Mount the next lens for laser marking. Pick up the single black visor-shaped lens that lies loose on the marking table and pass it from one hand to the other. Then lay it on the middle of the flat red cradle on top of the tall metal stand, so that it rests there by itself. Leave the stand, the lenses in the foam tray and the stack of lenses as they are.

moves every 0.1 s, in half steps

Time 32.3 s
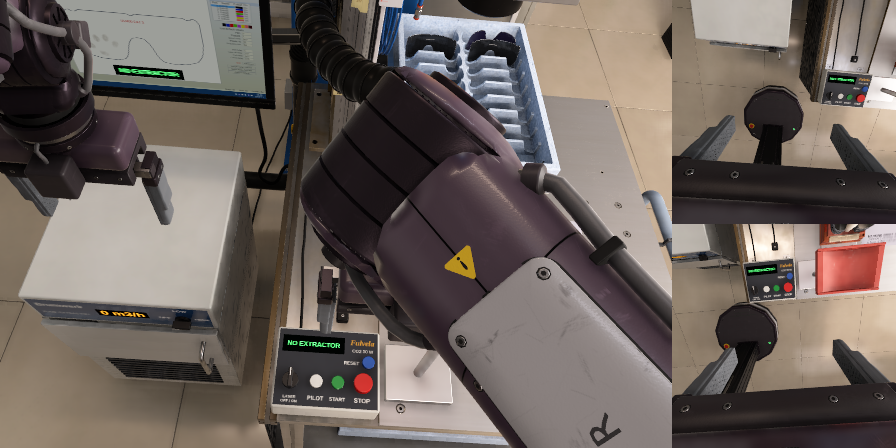C557 R527610293500600500600500496110e552535221 L454610322500600500600500495110e386537292

R498498498500500500460 L498498498500500500460
R496506500502502500460e498498502 L498500498500500500460
R494520504506504500460e498498496 L498500500500502498460e502496496
R490540510514508500500e518522498 L500500502502504498500e500492494
R488560518520514500500e538550504 L502502504502504496460e500492496
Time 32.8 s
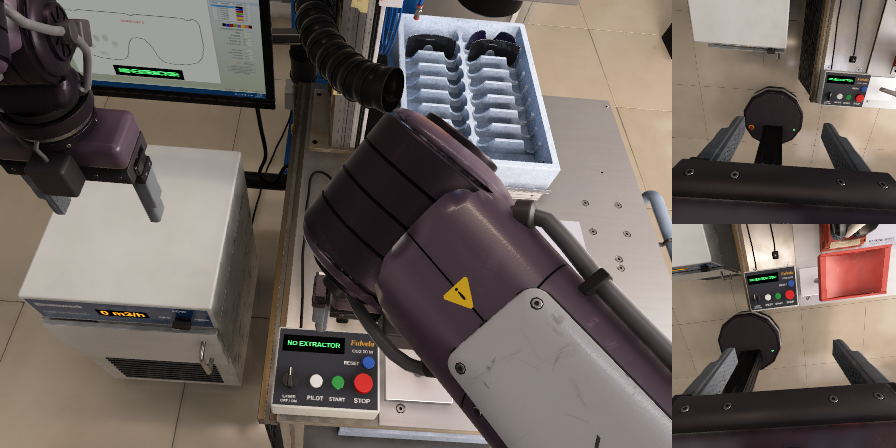C557 R525617295500600507600501491110e553536221 L455610322501600500600499494080e386535291

R486578526524520500500 L504504504502506496460
R486586532528522502500 L504504508502508496460
R484588536530524502500 L504504510502508494465e494514510
R486588538530524502460 L502504510502508494500
R488586538528526504460 L502504510502508494500
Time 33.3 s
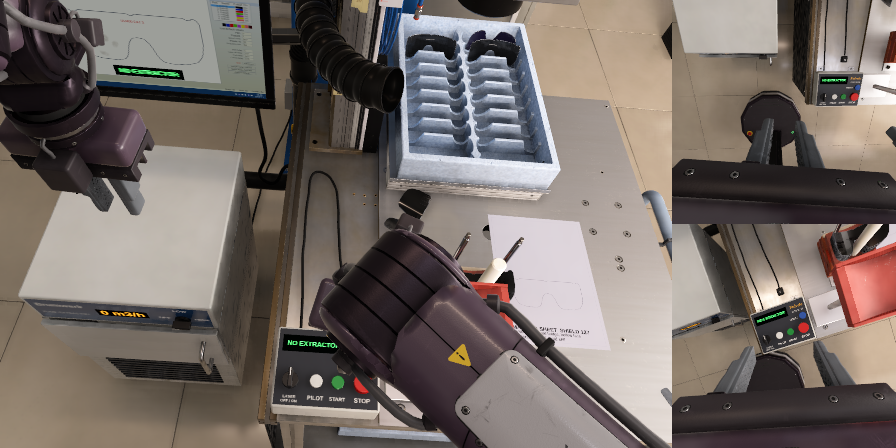C557 R522641305502595532595508470059e563554225 L457612325506600502599494486024e384537292

R492582538528526504460 L504502508502510494500
R496580540528526504468 L506502508502510492500
R498576542526528506500e520606518 L506504508502508492500
R500568540524526506500e514638494 L504504508502508494500
R504558532520524506500e500646476 L504502506502508496500e504510502
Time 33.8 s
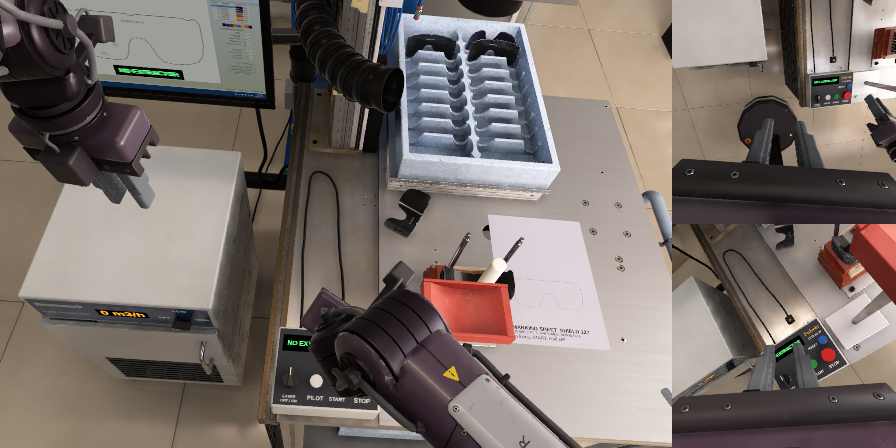C557 R522661315507586550585522452020e568580229 L458613328512599502597489478024e382539293

R500548534518522506500e490622478 L504500504502506496500
R512562534518528506500 L502502506502506494500
R510562542520530508500 L504506508502508492500
R508558548520530510500 L504504510502508492500
R510554550520530512500 L504502510502508494500
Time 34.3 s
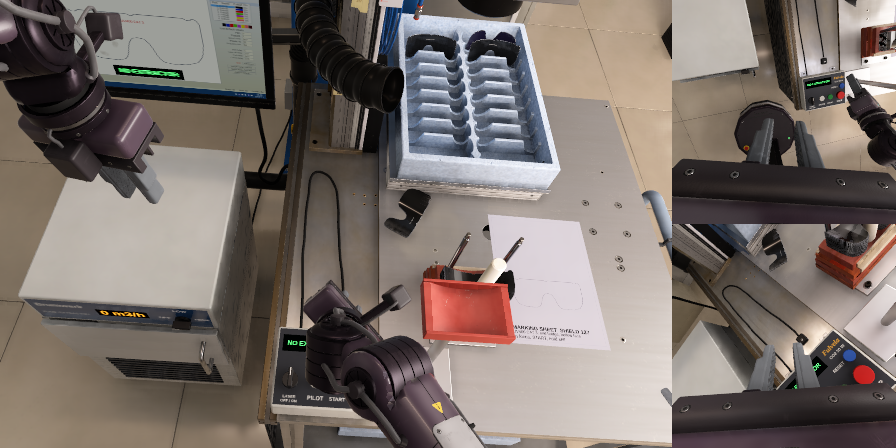C557 R524678328515577562566539436020e563608223 L461614331518598503594484471024e380540295

R514552548518530512500 L506502510500508494500
R516548548518530514500 L506502510500510492500
R516542550518528514500 L506502510502510492500
R518538550518528514500 L504502510502508494500
R518534552516530516500 L506504510502508494500
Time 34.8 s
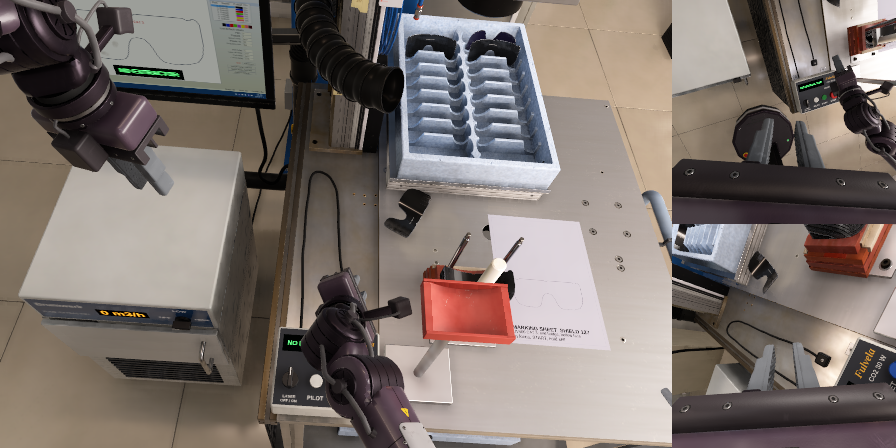C557 R529691342524570568539557428020e554626225 L463615335524597502590478462024e379542296

R520532552516530518500e462548532 L508504508500508492500
R522528554516528518500e462542536 L506502510500508492500
R524524554514528518500e458540538 L506500510502508492500
R524522552512528520500e456538540 L506502510500508492500
R526518552512528520500e456534542 L506502510500510492500
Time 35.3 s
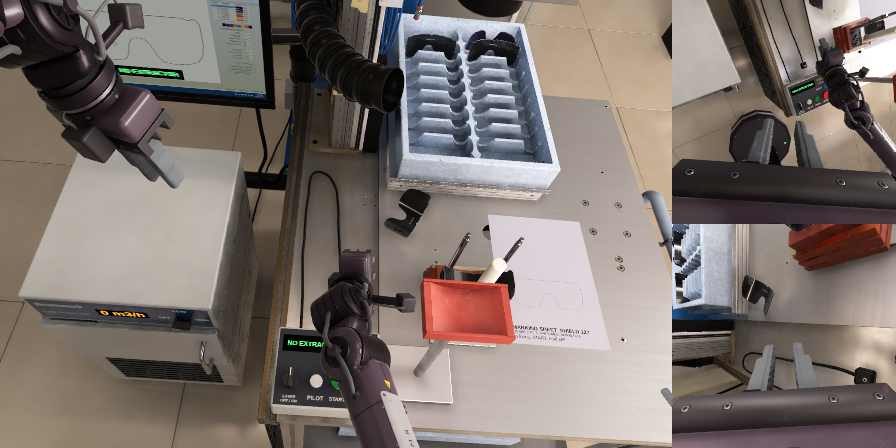C557 R536700356531567568506570429020e543638233 L465616338531595500585472455024e378545298

R526516552512528522500e456530546 L508502510500510492500
R528514552512528522500e456524550 L510500512500508490500
R530512552510528522500e458518554 L510500512500508490500
R530512552510526522500 L508500514500510488500
R528510546508522520500 L510502514500512488500
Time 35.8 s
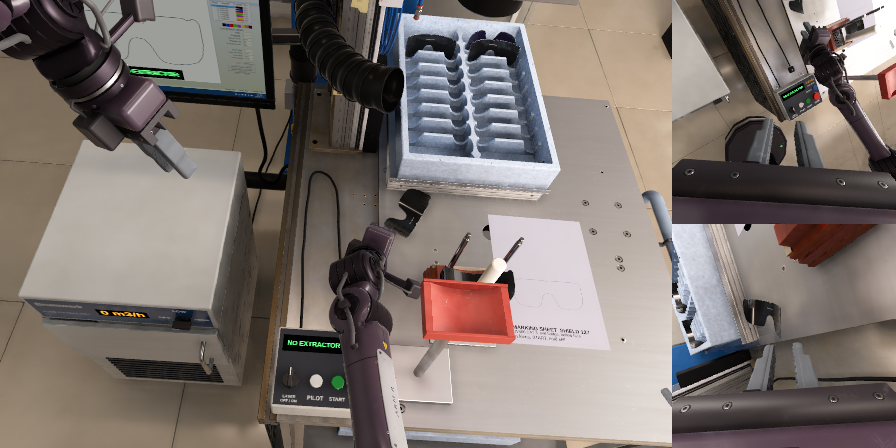C557 R545705371534568566472574438020e531644246 L469617343540591497577464448024e378548299

R524508538506518518500 L510502514498512488500
R516506526504512512500 L510500510498508490500
R508506512502506504500 L508498508498506492500
R504502504 L504498502
hold
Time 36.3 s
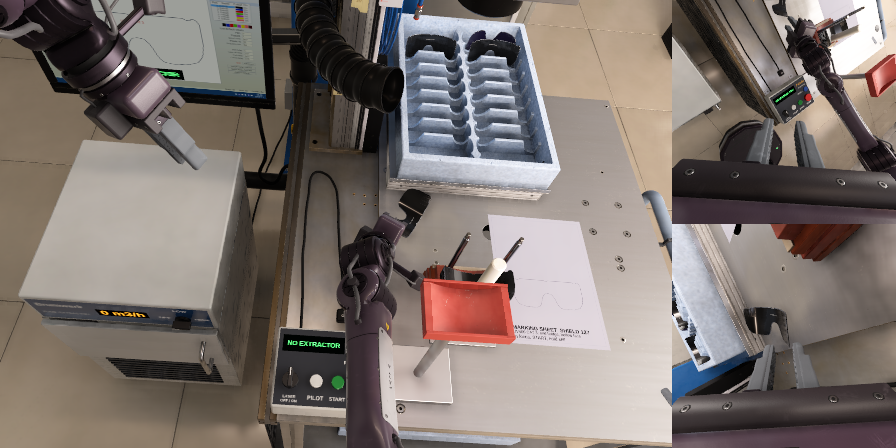C557 R548707377534569564462573443020e526644254 L471617346546589492571458443024e379551301

hold
hold
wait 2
R498496496 L496500496
R498494496 L494498494
R498494496
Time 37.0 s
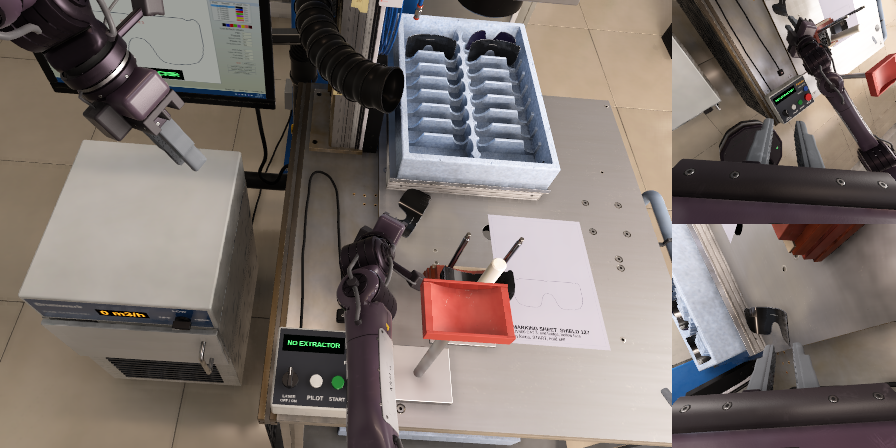C557 R548707377534568564462573443020e526644253 L471617345546589493571458443024e378551301

hold
R498498498500500502500
hold
R498500500
R500506502
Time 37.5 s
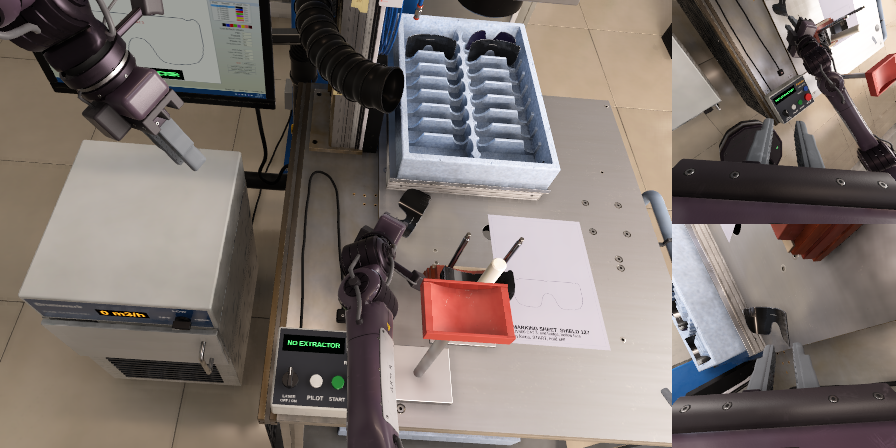C557 R548707377533569564462572443020e526644254 L471617345546589493571458444024e378551301

R504516508
R510528516
R512532524
R512530524
R510526520
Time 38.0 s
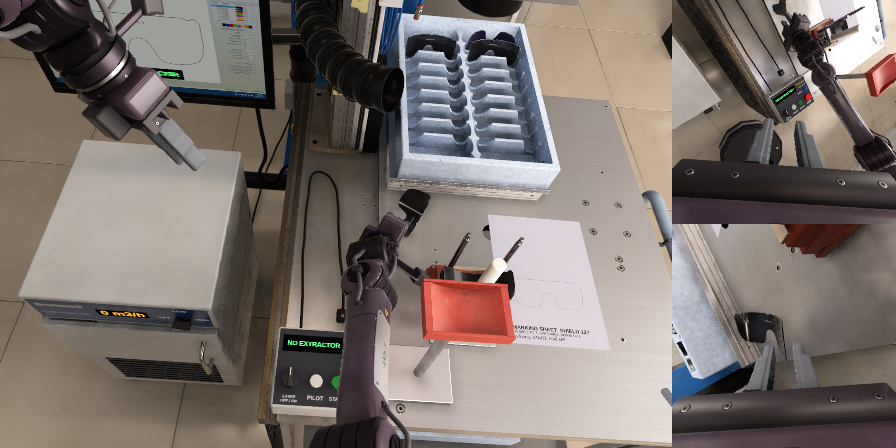C557 R552716383533569564462572442020e522641264 L471617346546589493571458444024e378551300

R510520516
R506512512
R502504506
R500500500
hold
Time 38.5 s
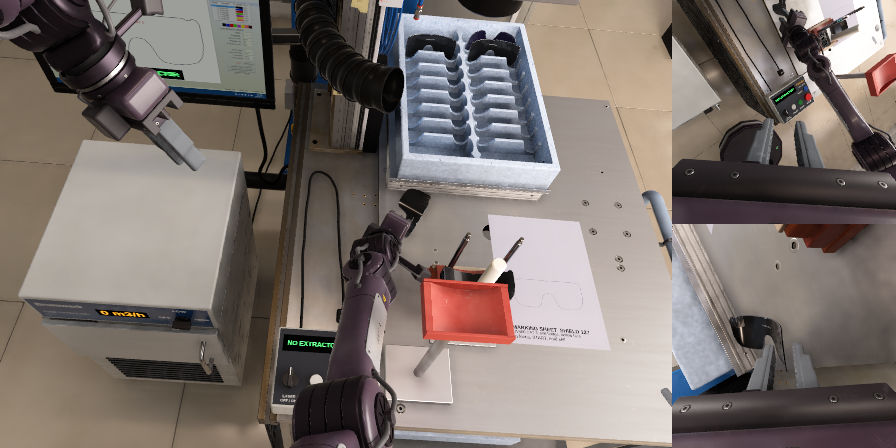C557 R553720386533569564462572442020e517636273 L471617345546589493571458444024e378551300

hold
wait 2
R496494494
hold
hold
R498494494
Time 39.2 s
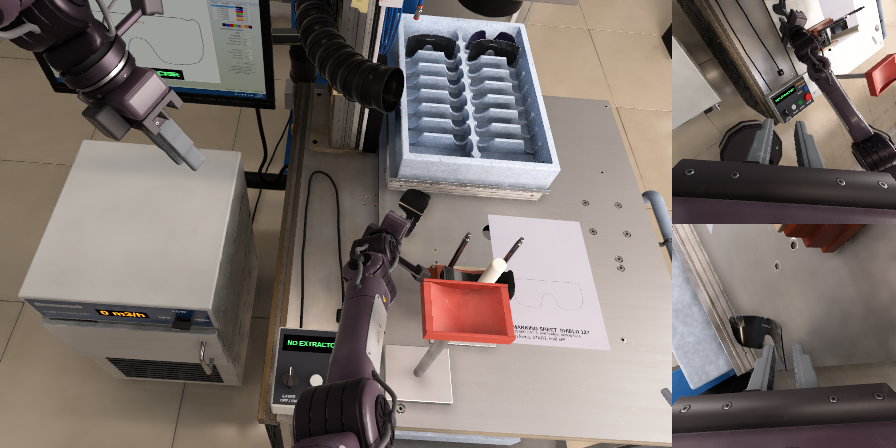C557 R553719386533569564462572442020e517636273 L471617345546589493571458444024e378551300

hold
hold
R498496496502500500480
hold
hold
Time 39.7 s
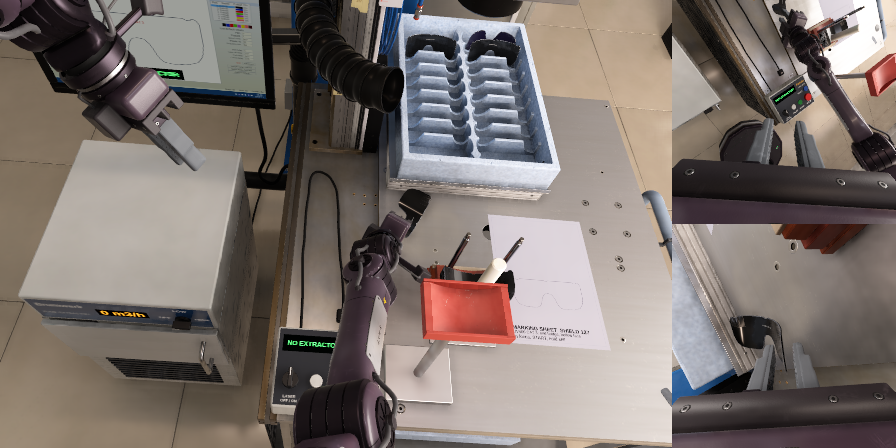C557 R553719386533568565462573443020e518637272 L471617345546589493571458444024e378551300

hold
hold
hold
R496494494 L498500498500502498500
R496490494 L500500502500504496500
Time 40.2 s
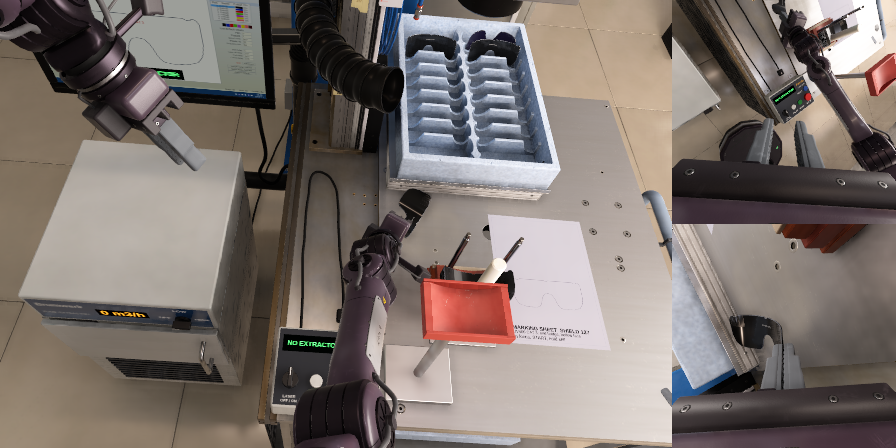C557 R553719386533568565462573443001e518637272 L471617345546588492571458443024e378551301

R494484494 L504498506500504494500
R488480492 L510498510498508490500
R474478482500498498500e514516470 L514500514496512486500
R452476470500494496500 L518500518494512484500
R436474458502490496500 L522498520494512484500
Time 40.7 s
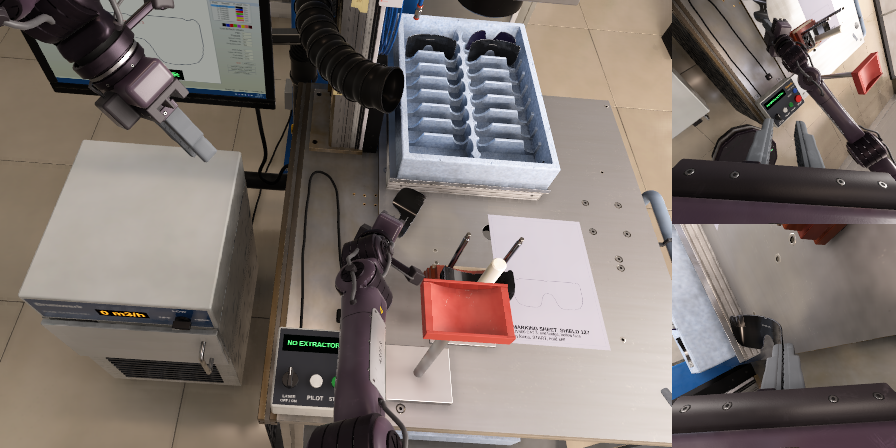C557 R547715382533568565464573442001e522642262 L475617350554583485561449439024e381555302

R424468448504486494500 L520498516494512484500
R422456442504482492500 L518500512494510486500
R422446440504476492500e536504426 L514500510494508488500
R428438442504472492500e544492434 L512498506494506490500
R436430444502470490500e544486440 L510500504494504492500
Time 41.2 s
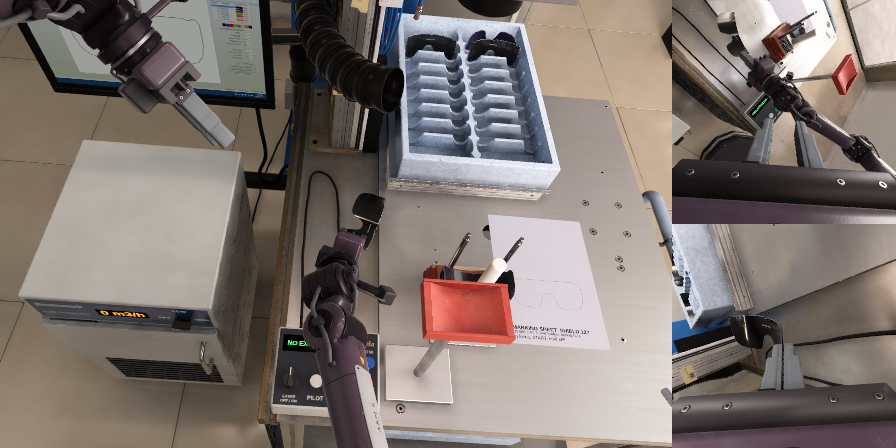C557 R527702367524564573480577439001e531645239 L480617354562574475548439437024e389560304

R442422446502468490500e546478446 L510502502496504494500
R450416448502466492500e548470450 L508500502498502494500
R456412450502464492500e548464456 L506502500498502496500
R462408452502464492500e548458462 L504502498498502496500
R470408454502464492500e548452470 L506502498498502496500
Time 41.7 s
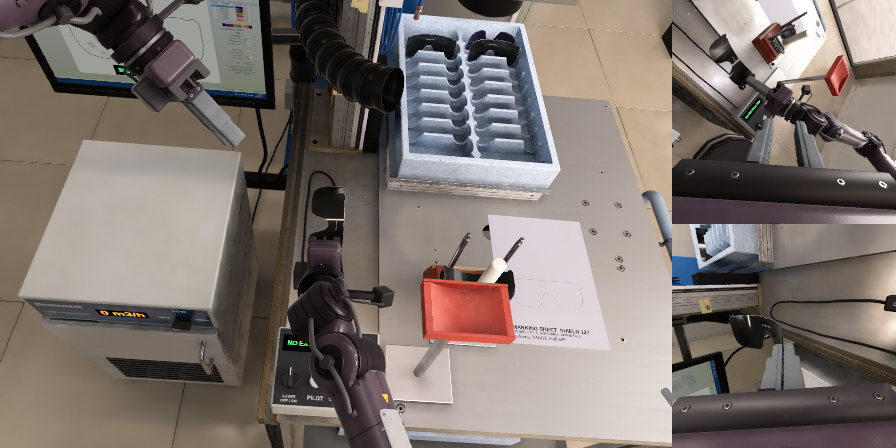C557 R514679352504561579506578438001e545636225 L483618355565570471543435438024e394563304

R476408458502462494500e548448480 L504502498
R482408460500462494500e548442490 L504502498498500498500
R488410462498462494500e548436498 L504502496498500498500
R492410462498462494500 L502502496
R496412464498464496500 L502502496
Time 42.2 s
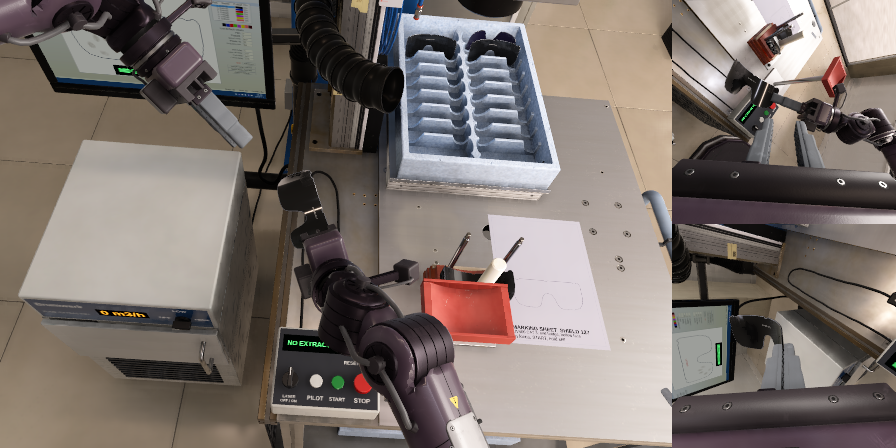C557 R510654341480562576532577446001e558619220 L485619356566569469542433439024e397565304

R500412466496464496500 L502502494500500498500
R504414468496462496500 L500502494
R506420470496466498500 L500502496
R510432476496472498500 L500502496
R510446482496478498500 L500502494498500500500
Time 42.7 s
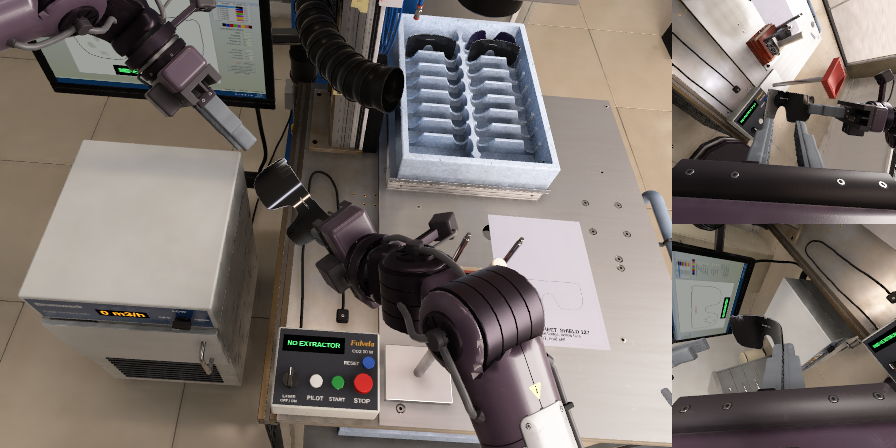C557 R511634333459565564551574456001e564608221 L486620355566568469541432439024e398566304

R506462488498484500500
R504476492500490500500
R500488494500496500500
hold
R498496498
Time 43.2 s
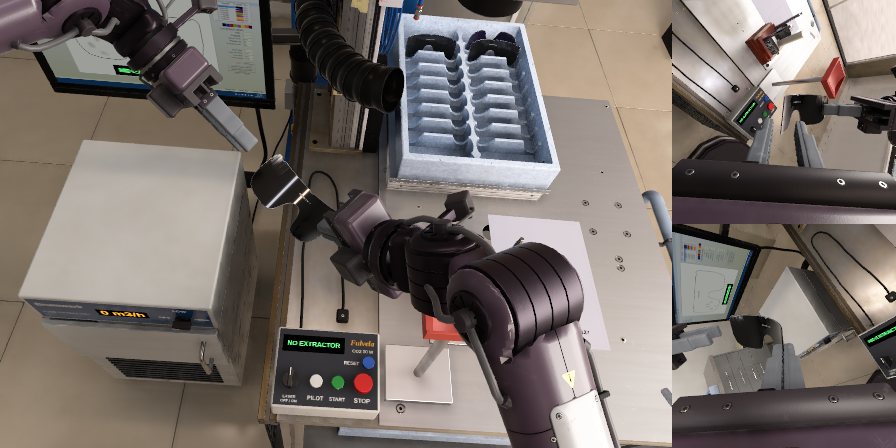C557 R512628332455566560554574460001e565605223 L486620355566568468541432439024e398567304

hold
hold
hold
R498500498 L496498494
R498502500 L496498492
R498500498
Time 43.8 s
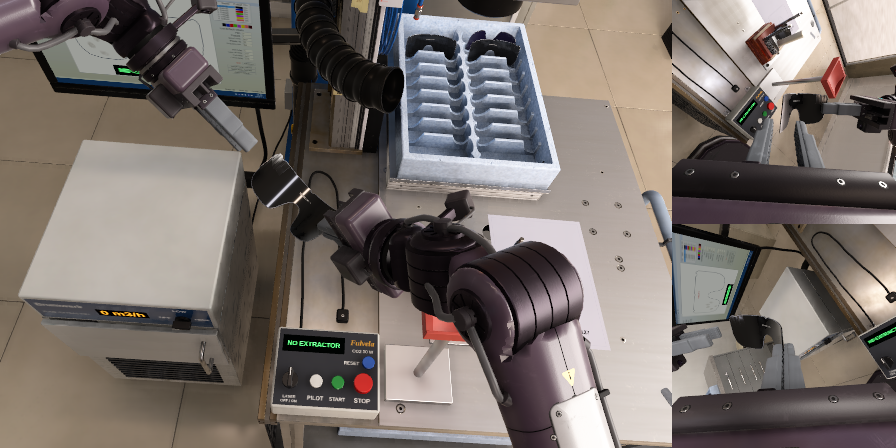C557 R512628332454566560554574460001e565605223 L486620355566568468541432439024e398566304

hold
hold
L502504496502500498500
L506512494
L512520490
